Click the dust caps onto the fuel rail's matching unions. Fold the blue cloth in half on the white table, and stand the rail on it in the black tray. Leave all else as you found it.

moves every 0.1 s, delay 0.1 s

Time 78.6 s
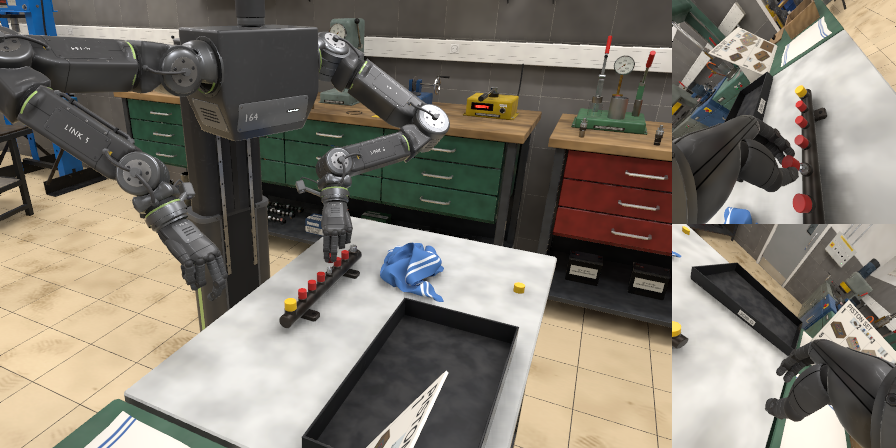C523 R447604434500600500584500446031t513518605i520561605m505561606r492534555l482533550e366520464 L498626507500600500496500600011t512473604i520449605m505450605r492464547l482465542e558570574

L499507500
L499509500
L499509501
L500509501
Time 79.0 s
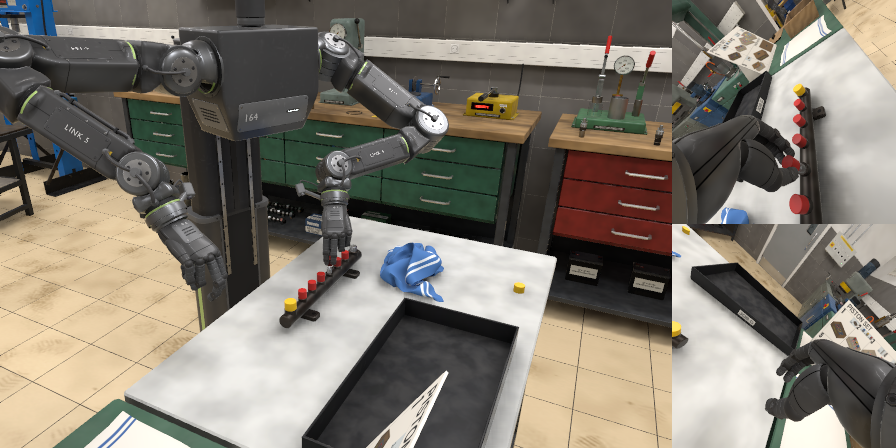C523 R447604434500600500584500446031t513518605i520561605m505561606r492534555l482533550e366520464 L498628507500600500496500600011t512473604i520449605m505450605r492464547l482465542e558571574

L500508501
hold
hold
hold
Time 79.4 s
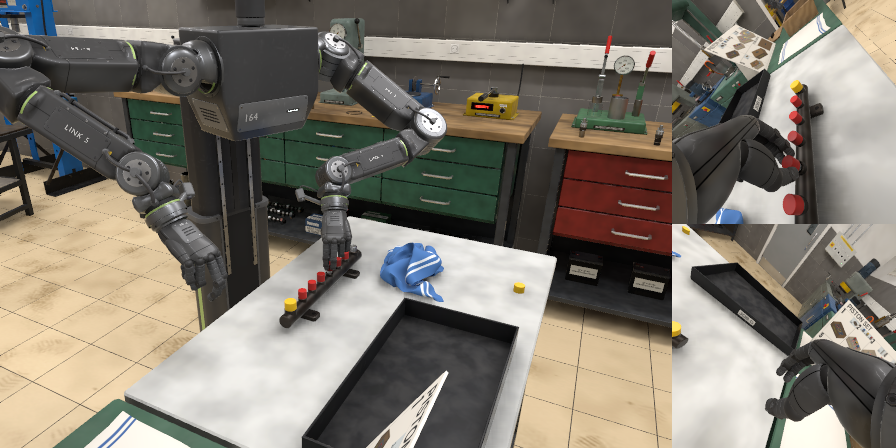C523 R447604434500600500584500446031t513518605i520561605m505561606r492534555l482533550e366520464 L498631507500600500496500600011t512473604i520449605m505450605r492464547l482465542e557572575

hold
L500503502t501486496i499508497m499507497l500500501
L500507502t502480493i498511496m499510496
L500510501
L500510501
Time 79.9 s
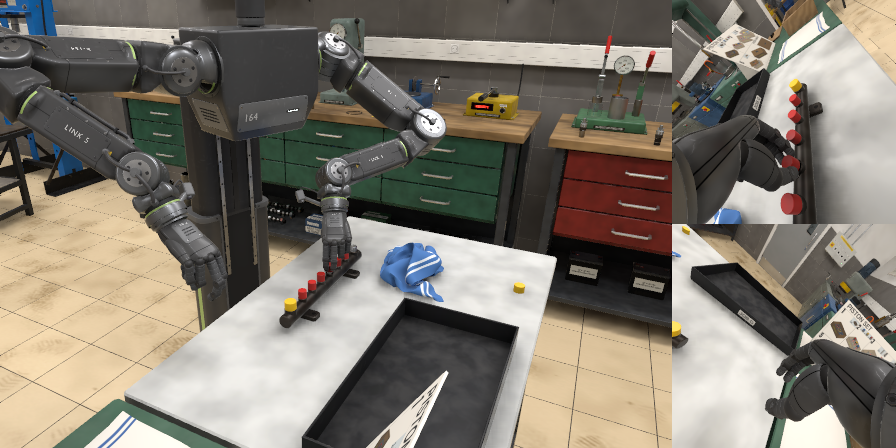C523 R447604434500600500584500446031t513518605i520561605m505561606r492534555l482533550e366520464 L498633507500600500496500600009t513472604i520450605m504451605r492464547l481465543e557573575

Lt502480492
Ll500500499
hold
hold
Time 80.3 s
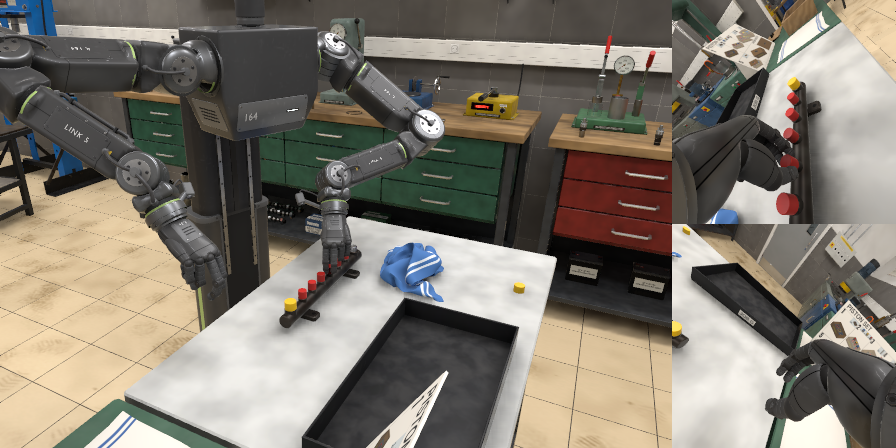C523 R447604434500600500584500446031t513518605i520561605m505561606r492534555l482533550e366520464 L498633507500600499496501600009t513472604i520451605m504451605r492464547l481465543e556573575

L501503501t501485495i499508497m501506497
L501499501t501488496i499506498m501505498
L501497501t501490497i499505498m501504498e502496497
L500495501t500492498i499504499m500503499
L500495501t500493498i499504499
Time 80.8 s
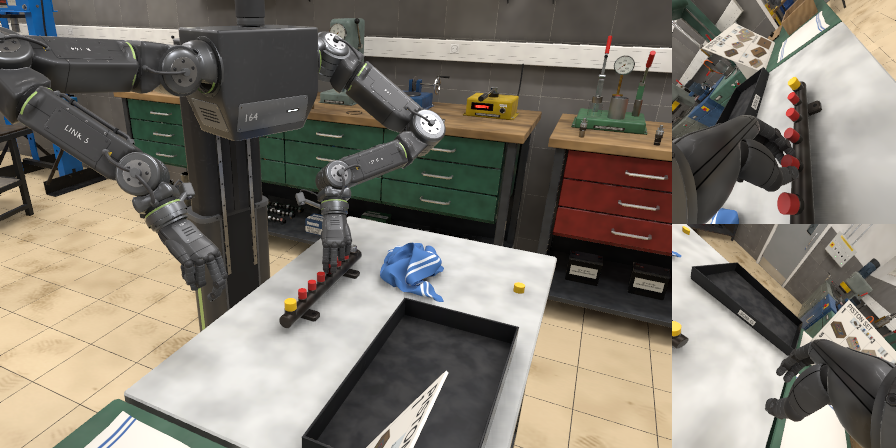C523 R447604434500600500584500446031t513518605i520561605m505561606r492534555l482533550e366520464 L498633507500600500496500600010t513473604i521450605m505451605r492464547l481465542e557573574

Lt499493498i499503499m500502499l501500501
Lt499494498r500500501
Ll501500502
Lt499495499r500501502
Lt500496499i499502499m500502499
L500496501t500498500i500501500m500501500r500500499l500500499
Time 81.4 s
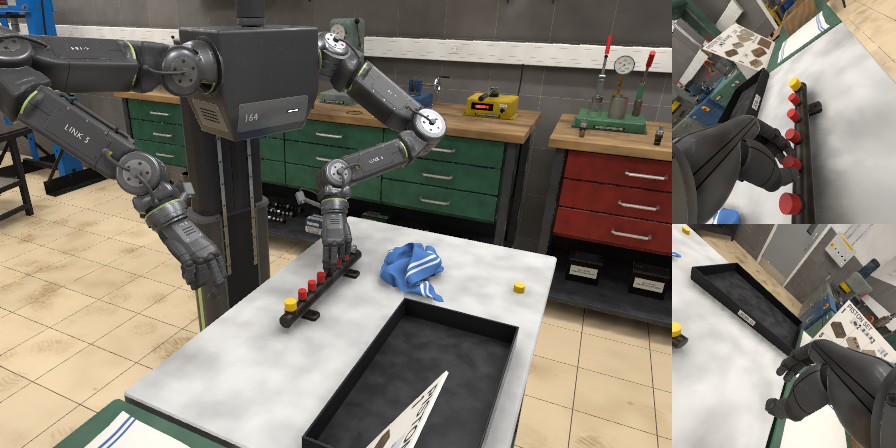C523 R447604434500600500584500446031t513518605i520561605m505561606r492534555l482533550e366520464 L498632507500600500496500600012t513474605i521449605m505450605r492465549l482465544e557572574

L500493501t500500499i500499500m500499500
L500488502t500501500i500499500m500498500
L502483502t500501500i500498500m500498500
L511474502500499500500t500503500i500496500m500496500r500500501l500500501
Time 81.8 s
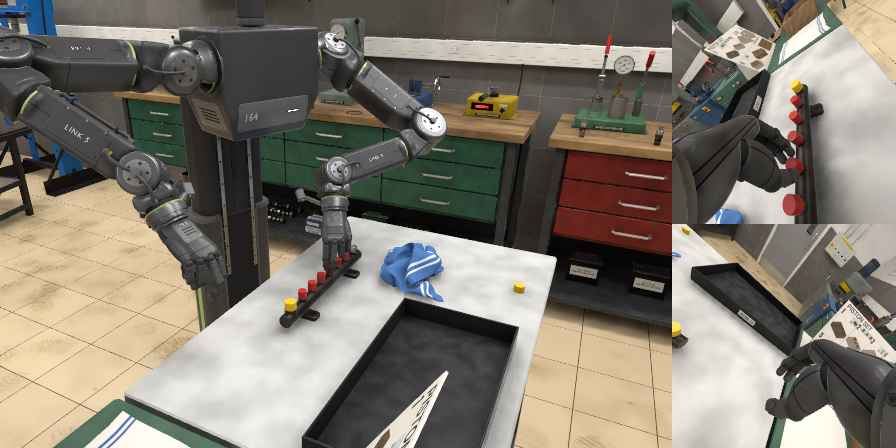C523 R447604434500600500584500446031t513518605i520561605m505561606r492534555l482533550e366520464 L498630507500600500496500600014t513475605i521448605m505449606r492464548l482465543e558571574

L523468501500498500500t500508500i500491500m500491500r500501503
L541475501500496500500t500510500i500489500m500488500l500502504e520471518
L554487502500494500500i499491500r500501506l500501503
L563496502500493500500l501502503
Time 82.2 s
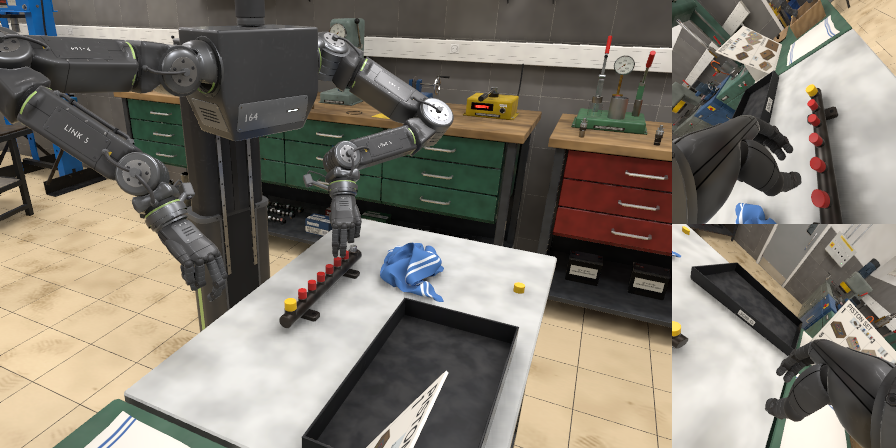C523 R447604434500600500584500446031t513518605i520561605m505561606r492534555l482533550e366520464 L507621506500600500493500600032t513483605i521439605m506439606r492465550l482466546e564563580

L564499502500493500500m500499499l501501502
L565500501500493500500l501501502
L564499501500493500500r500500501
L565499501500493499500l500500501e508477520
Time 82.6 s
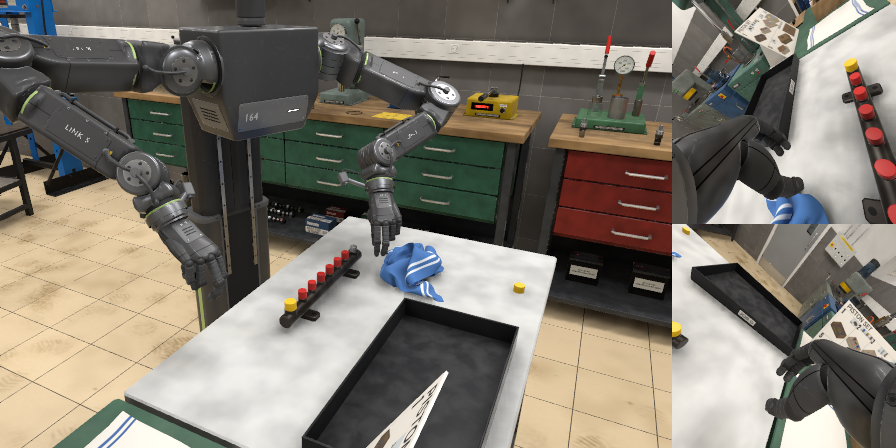C523 R447604434500600500584500446031t513518605i520561605m505561606r492534555l482533550e366520464 L530620506499600500484500599037t513486605i520436605m505436605r492466554l483468548e568555591

L565499502500493499500l500500501e506480516
L565499501500493499500e505482513
L565499501500493500500e503486510
L564499501500493500500e503487506
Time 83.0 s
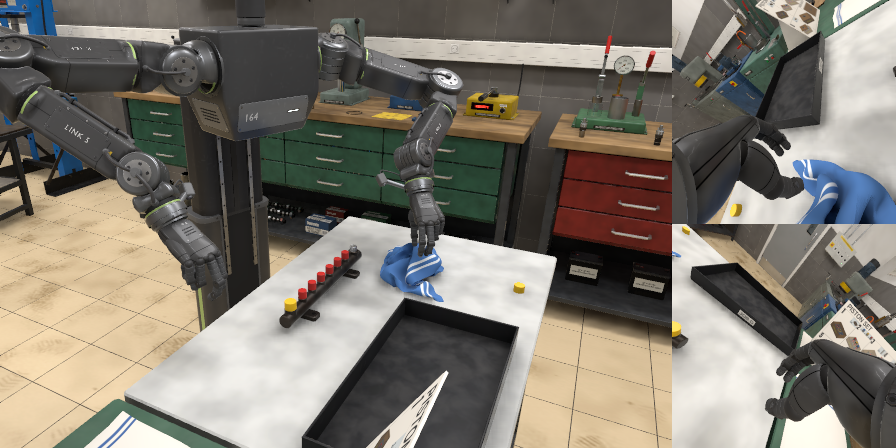C523 R447604434500600500584500446031t513518605i520561605m505561606r492534555l482533550e366520464 L555620506500600500475500597038t513486605i520436605m505436605r492466555l482468549e570548596

L564500502499493500500e502490502
L564499502499493499500e503489497
L565499501500493499500e502492495
L565499501500493499500e502493490
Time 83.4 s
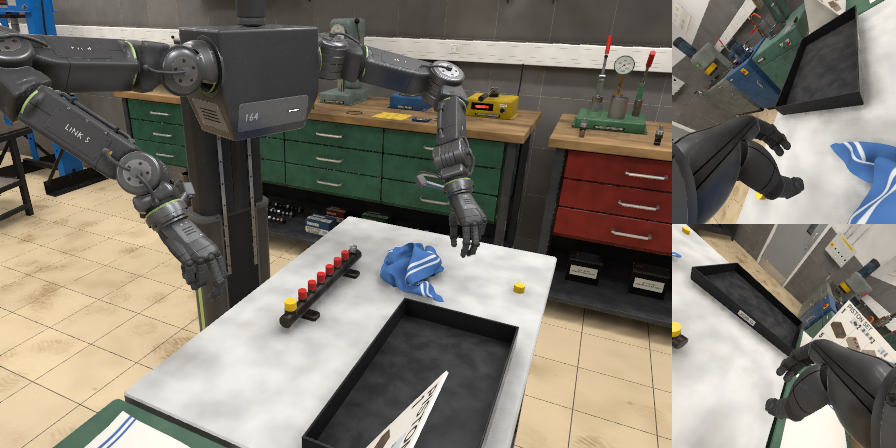C523 R447604434500600500584500446031t513518605i520561605m505561606r492534555l482533550e366520464 L575620506499600500468500595038t513486605i520436605m505436605r492466555l482468549e571544596

L564500501500493499500e502495485
L561507501500493499500
L555516501500494499500
L538525501500496499500
